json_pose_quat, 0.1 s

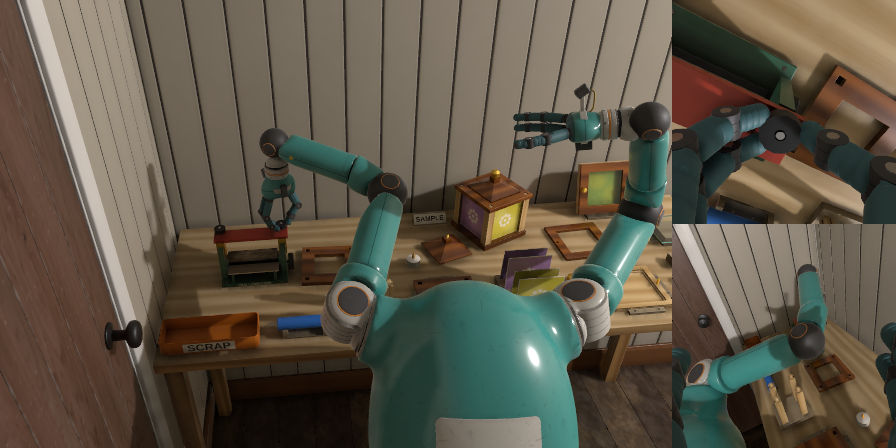R 312 -122 1294, 22 96 -19, 96 -25 -16, 126, tips 0 -75 146, 12 74 147, -12 74 147. L 517 404 943, 1 1 -100, 48 -88 0, 19, tips 0 18 144, 12 -18 146, -12 -19 146. Base. Camera -812 234 1878, 81 2 -58, 0 -100 -3
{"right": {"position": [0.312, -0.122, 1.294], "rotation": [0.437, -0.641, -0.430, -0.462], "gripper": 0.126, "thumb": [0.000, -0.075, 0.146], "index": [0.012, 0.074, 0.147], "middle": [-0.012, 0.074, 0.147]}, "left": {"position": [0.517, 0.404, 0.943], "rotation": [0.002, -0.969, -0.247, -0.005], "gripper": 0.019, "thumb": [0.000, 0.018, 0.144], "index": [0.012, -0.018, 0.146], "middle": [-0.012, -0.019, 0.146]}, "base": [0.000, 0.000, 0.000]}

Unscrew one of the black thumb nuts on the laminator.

{"right": {"position": [0.311, -0.123, 1.294]}, "left": {"position": [0.515, 0.404, 0.944], "rotation": [-0.002, -0.872, -0.490, -0.004], "gripper": 0.004, "thumb": [0.000, 0.003, 0.138], "index": [0.012, -0.006, 0.142], "middle": [-0.012, -0.004, 0.141]}}
